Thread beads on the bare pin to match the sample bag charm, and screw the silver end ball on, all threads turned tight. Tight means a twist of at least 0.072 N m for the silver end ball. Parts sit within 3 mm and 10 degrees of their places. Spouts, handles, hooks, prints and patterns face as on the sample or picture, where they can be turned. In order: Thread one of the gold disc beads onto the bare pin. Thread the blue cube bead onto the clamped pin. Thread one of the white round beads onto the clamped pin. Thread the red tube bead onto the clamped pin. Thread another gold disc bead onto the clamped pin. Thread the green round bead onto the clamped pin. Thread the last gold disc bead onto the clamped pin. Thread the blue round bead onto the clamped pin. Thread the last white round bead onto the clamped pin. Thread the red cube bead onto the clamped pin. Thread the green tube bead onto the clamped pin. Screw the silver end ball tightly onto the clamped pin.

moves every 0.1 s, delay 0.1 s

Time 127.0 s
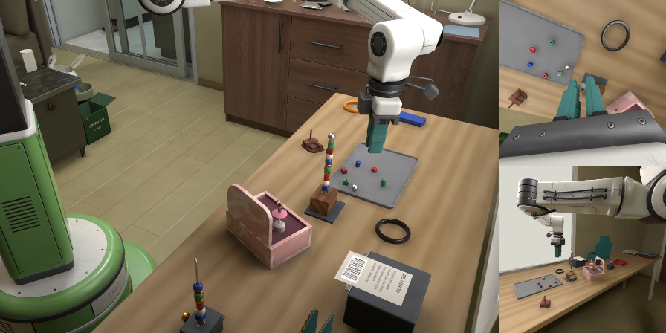C534 R563621447500600500499500400014e541550524

R466482459e500488469
R465483460
R464484461
R463486461
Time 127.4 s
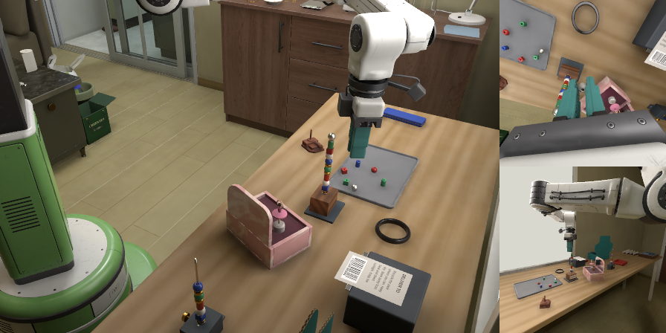C534 R547613428500600500499500400014e541546510

R462487460e494491461
R462489460
R461490461
R461492461e488496459
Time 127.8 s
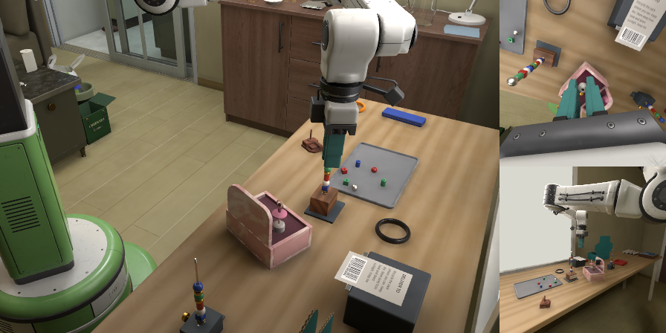C534 R533608414500600500499500400014e537544494

R460493461e486496459
R460494461e484499459
R460496462e481499458
R460497461e478499458
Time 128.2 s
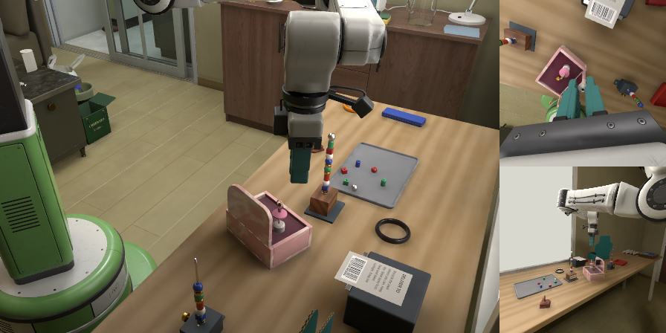C534 R516606397500600500499500400014e531543476

R460497461e475501457
R459498462e473502459
R459499462e470502460
R459500462e467502461
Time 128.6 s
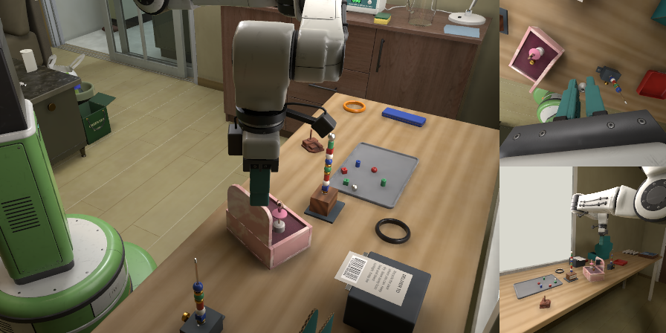C534 R497605379500600500499500400014e519543458

R460502463
R465507467
R472512474
R483514484
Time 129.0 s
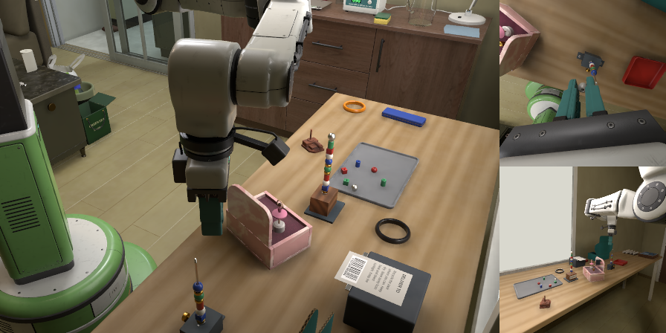C534 R484607367500600501499501400014e505547445

R491513493
R498507498
hold
R500500500
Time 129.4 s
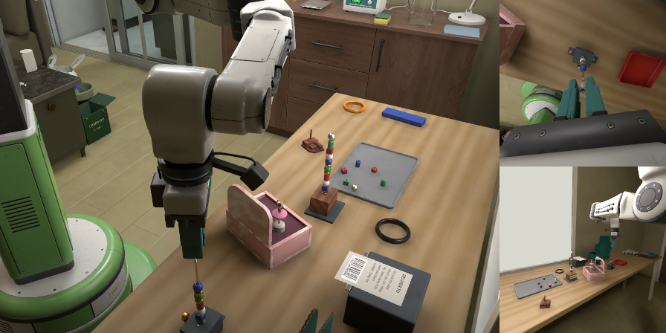C534 R480611363500600500499500400014e503549443

hold
hold
R500504500
R501508500
R501510500
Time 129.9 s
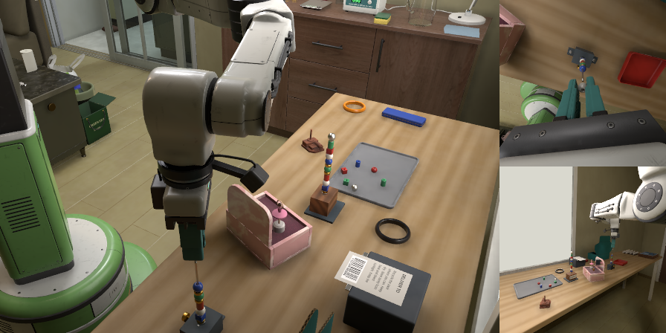C534 R480613363500600500499500400014e503550443

R500510500
R500512500e499503499
R500516500
R500521500
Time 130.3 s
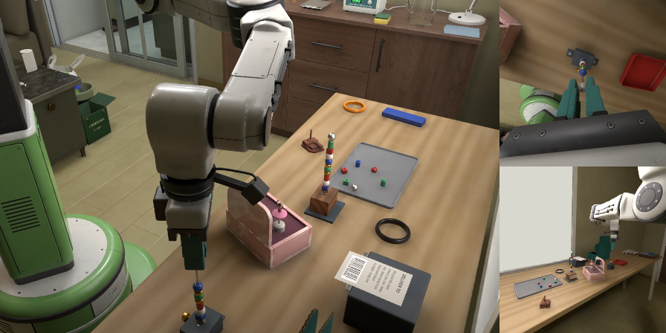C534 R480619363500600500499500400015e503552442

R500526500
R500522500
R500515500
R500506500
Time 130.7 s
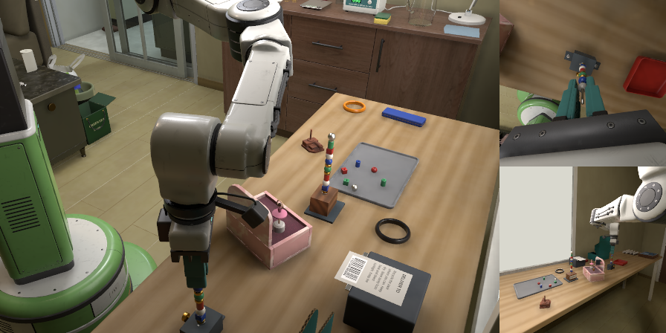C534 R480627363500600500499500400014e502557442

hold
hold
R500500500500500500510
R500500500500500500509
hold
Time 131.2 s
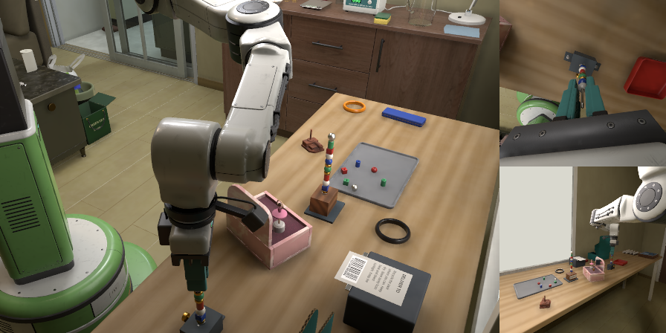C534 R480628363500600500499500400023e502558442

hold
R500499500
R500494500
R500486500
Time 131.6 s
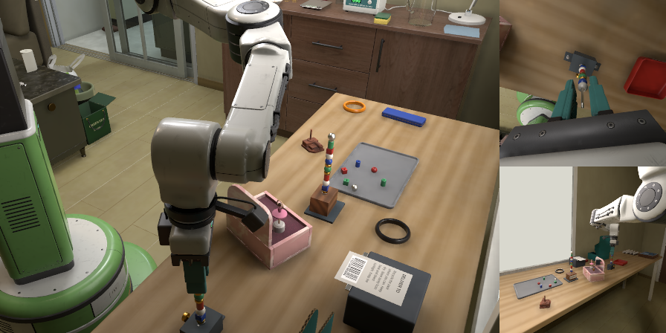C534 R480627363500600500499500400023e502557442

R500473500e502483501
R500463502e503476502
R506459509500499500500
R513462519
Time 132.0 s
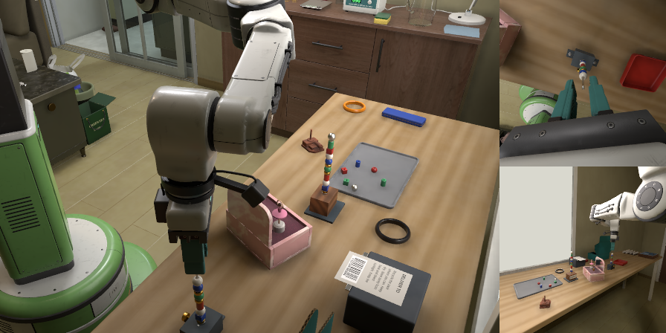C534 R481613365500600500499500400023e505549444

R522470530500498500500
R528479539500497500500e536482537
R532486544500497500500
R533489546501497500500
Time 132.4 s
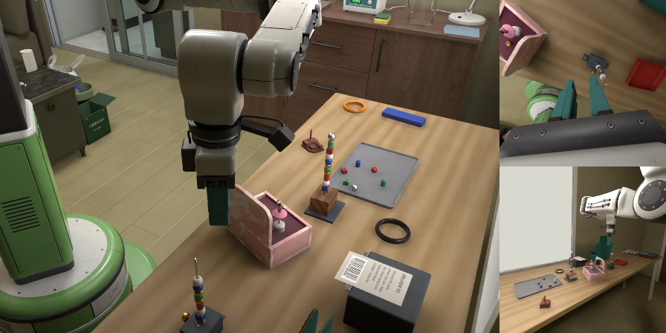C534 R494603382500600499503499400023e519542458

R533490546501497500500
R533491546501497500500e528491547
R533492547500497500500e525492548
R533493547501497500500e522493550
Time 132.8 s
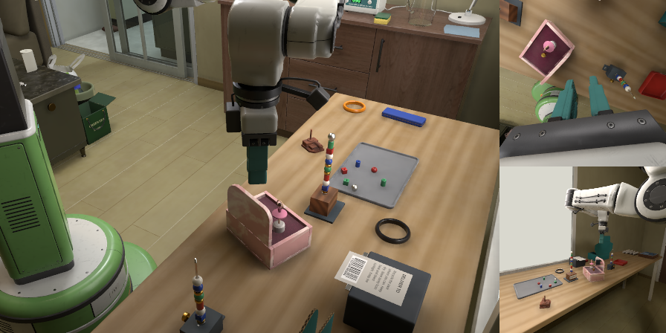C534 R506600399501600499507499400023e531538478

R533494546501497501500e518494549
R532494545500497501500e515494550
R533495546500497500500
R533496546501497500500
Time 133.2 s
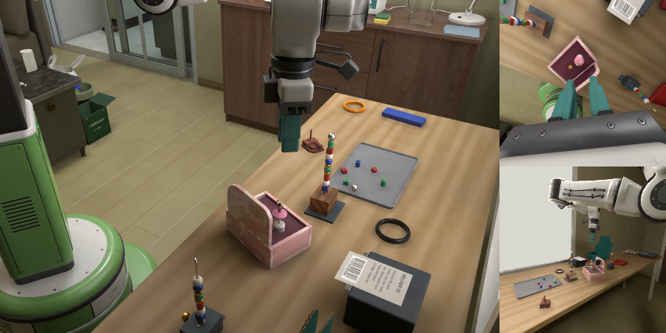C534 R520597419500600499512499401023e538536500

R533498546501497500500e506498548
R533500547500497500500e503497549
R533502547500497500500
R532505546500497500500
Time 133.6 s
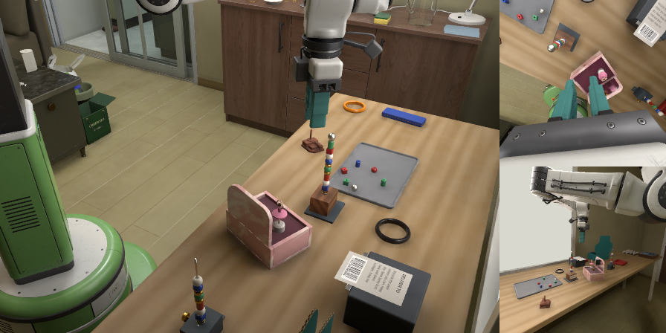C534 R536598441500600499516499401023e540536521

R531510545501497500500
R530516544501497500500e495507543
R529523543500497500500
R526529540500497500500
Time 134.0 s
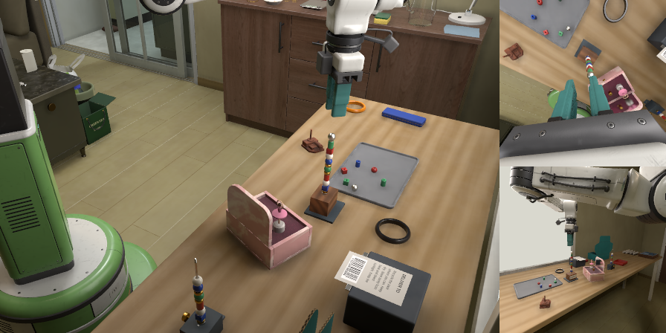C534 R547604457500600500520500402023e538540539

R523536537500496500500
R521540533500496499500e494522525
R518544530501497499500e494520521
R515546527501497500500e495522518
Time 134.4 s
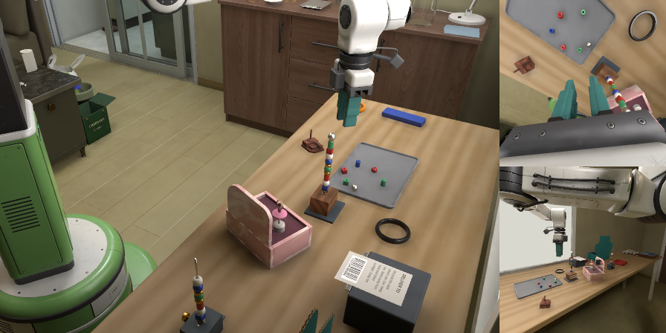C534 R557623473500600500525500403023e535550550

R513549525500497500500e494528515
R512549522500497500500e494527513
R508547517500498500500e495526508
R506540512500498500500
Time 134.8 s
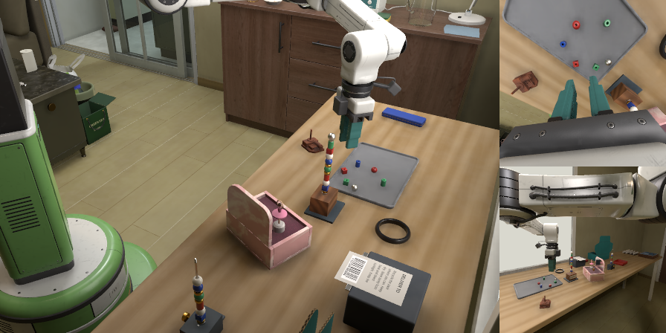C534 R561643481500600500529500404023e533561555

R503529506
R501519502
R500508500500500499500
hold
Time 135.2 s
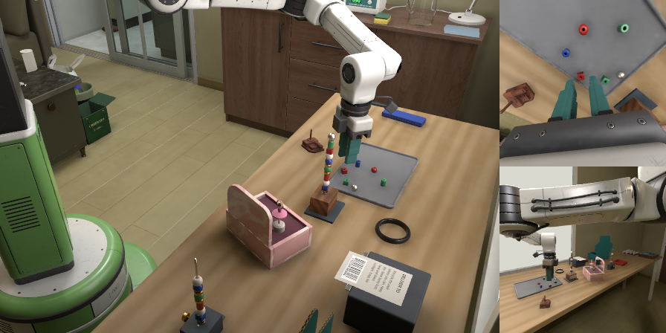C534 R561650482500600500530500405023e532567555

hold
hold
R500504501500501500500
R499509502500502500500
R499515503500503500500
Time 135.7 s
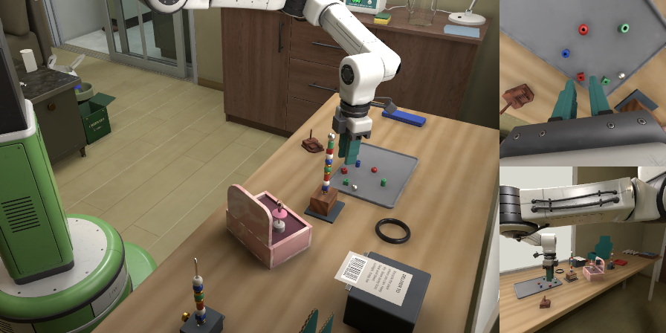C534 R562651482500600500529500404023e532568555

R499518502
R499517501500501500500
R500512500e500504498
R500506500
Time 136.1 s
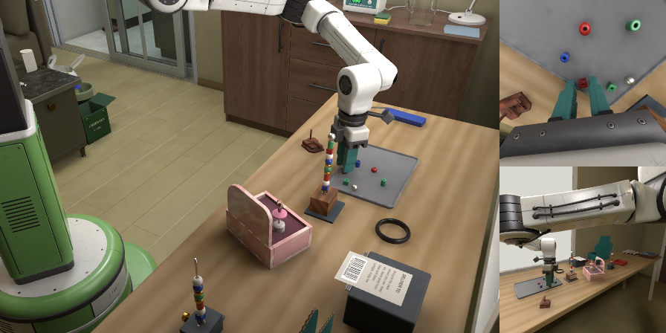C534 R561659483500600500526500404023e532572555

hold
hold
R500499499500500500485
hold
R500500500
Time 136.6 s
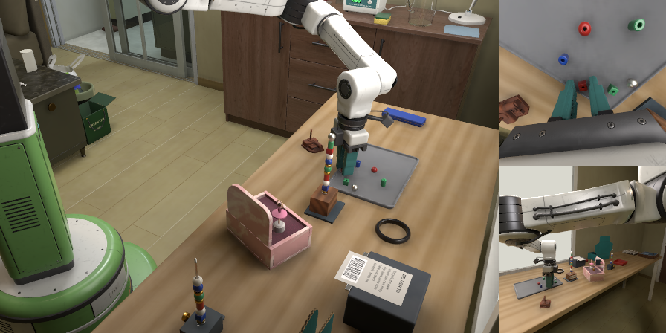C534 R561659483500600500526500404023e532572554

hold
hold
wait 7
R500495500
R499487500
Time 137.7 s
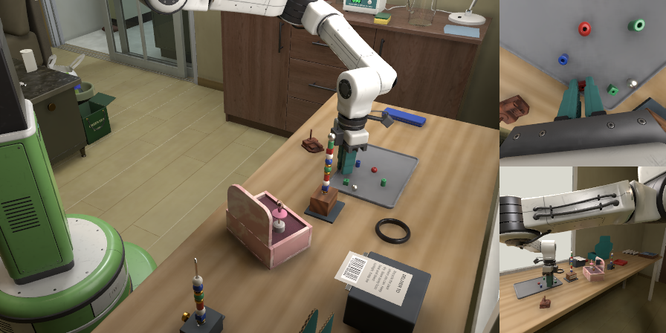C534 R561659483500600500526500404012e532571555

R499475499
R499465498500501500500
R497455493500503500500e504472500
R494450488500505500500e505470496
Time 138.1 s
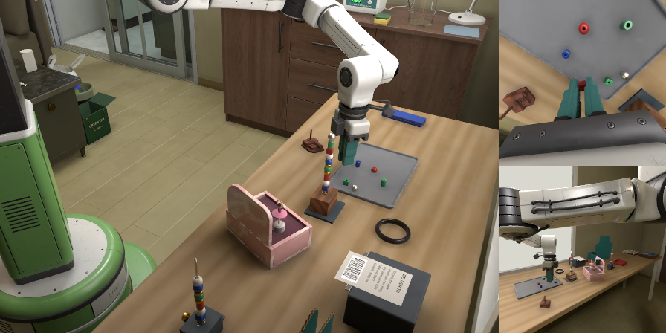C534 R561645482500600500525500403012e532563556

R491448482500506500500e506470491
R489449479500507501500e506472490
R487451476500508501500e506472485
R486453474500508500500
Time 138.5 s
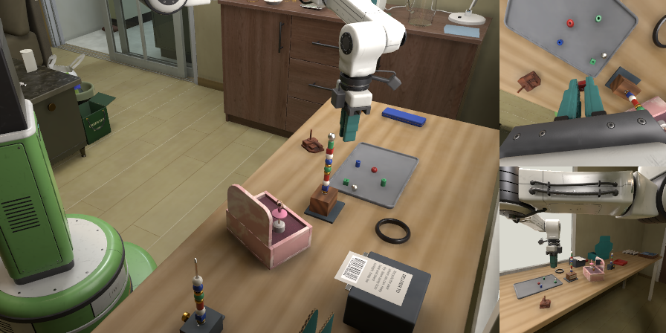C534 R556623474500600500515500401012e535551552

R483456471500508500500
R481459469500508500500
R479464466500508501500e507480470
R476468462500508500500e506479468
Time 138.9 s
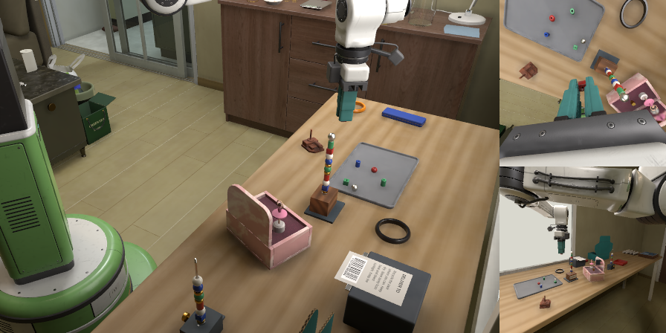C534 R550608463500600500504500400012e537542542

R473474459500508500500e506485463
R471480458500508500500e505490460
R470485456500507500500e504492457
R469490455500507500500e502493454
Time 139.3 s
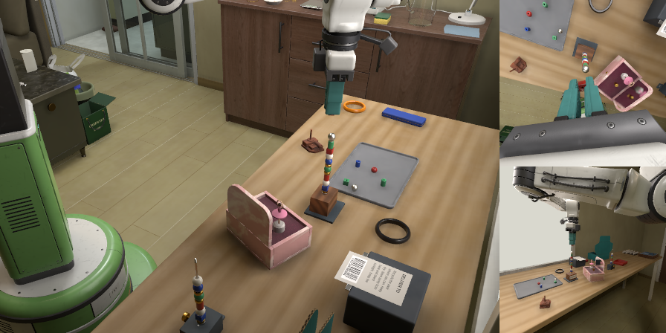C534 R537597443500600500492500400012e539536525

R469494455500507500500e500496452
R469497455500507500500e498499453
R468499455499507500500e496502453
R468500455499508500500e493502452
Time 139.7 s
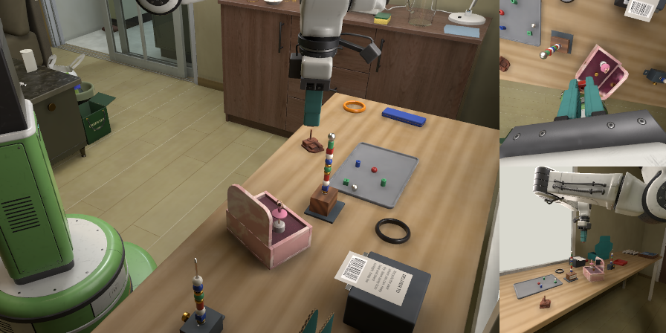C534 R524595424500600500481500402012e539536505

R468502455500508500500e490502451
R468503454500507500500e487504450
R468504454499507500500e484504451
R468505455499507500500e482505454
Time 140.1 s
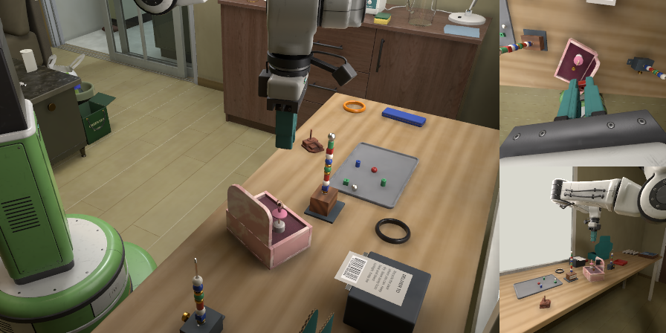C534 R512596407500600501472501404012e533537484

R468506456500507500500e479507454
R468506456500507500500e475506453
R468506455499508500500e472507454
R468507455499508500500e469507456
